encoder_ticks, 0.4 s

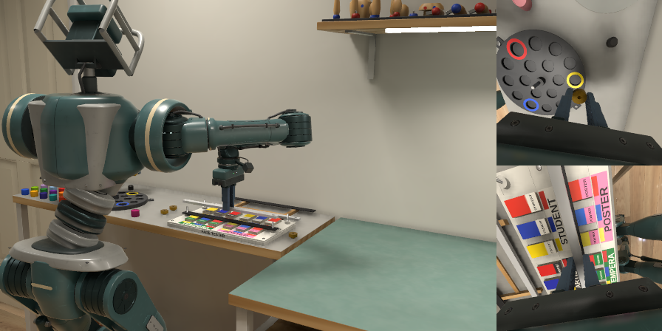R joints 95 59 -106 123 -94 79 -18, 371 -229 73, 0 0 -100, -99 13 0, 16. L joints 82 37 -80 69 82 -92 100, 575 263 99, 0 0 -100, 93 -36 0, 25. Torso joints 356. Base. Camera -1063 -906 514, 90 38 -19, 39 -92 1
3129,2719,842,3449,978,2946,1841,16,2978,2469,1141,2828,2982,998,3183,25,356,0,0,2048

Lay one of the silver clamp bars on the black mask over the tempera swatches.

3109,2712,834,3441,956,2929,1844,9,2978,2469,1141,2828,2982,998,3183,0,356,0,0,2048
